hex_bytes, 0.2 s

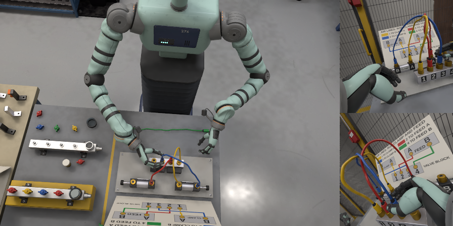R 35 1172 315, 97 24 -4, -5 4 -100, 20, tips 13 23 105, 18 55 105, 4 55 105. L 214 1192 376, -55 81 -22, -15 17 97, 21, tips 12 -22 105, 18 -56 105, 3 -57 105. Base. Camera 2120, 6 91 41, 100 -6 0

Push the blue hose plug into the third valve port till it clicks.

8018027F4800800800DEF7FD8218008008008008007E7800800800800800800800BA8800800800800800800800800800800800800
